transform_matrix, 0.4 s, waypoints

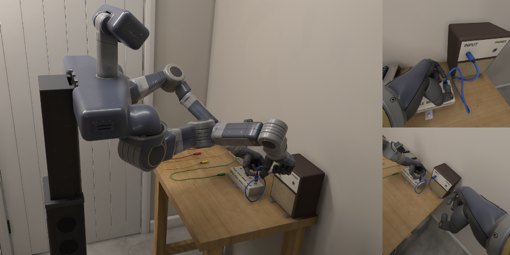R 502 -222 254, -7 20 -98, 94 34 0, 15, tips 18 26 106, 17 68 108, 6 44 74, -10 40 66, -21 39 60. L 631 19 83, 5 -60 -80, -100 -8 -1, 11, tips 18 -29 107, 18 -66 108, 7 -43 72, -10 -41 61, -22 -40 55. Base. Camera -156 -1070 867, 37 84 -41, 93 -37 7
right matrix: -0.336 0.939 -0.075 0.502 0.918 0.344 0.198 -0.222 0.211 -0.002 -0.977 0.254; gripper: 0.015; thumb: 0.018 0.026 0.106; index: 0.017 0.068 0.108; middle: 0.006 0.044 0.074; ring: -0.010 0.040 0.066; little: -0.021 0.039 0.060
left matrix: 0.064 -0.996 0.055 0.631 -0.795 -0.084 -0.601 0.019 0.603 -0.005 -0.798 0.083; gripper: 0.011; thumb: 0.018 -0.029 0.107; index: 0.018 -0.066 0.108; middle: 0.007 -0.043 0.072; ring: -0.010 -0.041 0.061; little: -0.022 -0.040 0.055
base: 0.000 0.000 0.000

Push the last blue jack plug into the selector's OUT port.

right matrix: -0.336 0.939 -0.075 0.501 0.918 0.344 0.199 -0.223 0.213 -0.002 -0.977 0.254; thumb: 0.017 0.026 0.106; index: 0.017 0.068 0.107
left matrix: 0.083 -0.996 0.022 0.632 -0.966 -0.085 -0.243 0.023 0.244 -0.002 -0.970 0.088; index: 0.017 -0.065 0.108; middle: 0.007 -0.044 0.073; ring: -0.010 -0.041 0.065; little: -0.021 -0.040 0.059
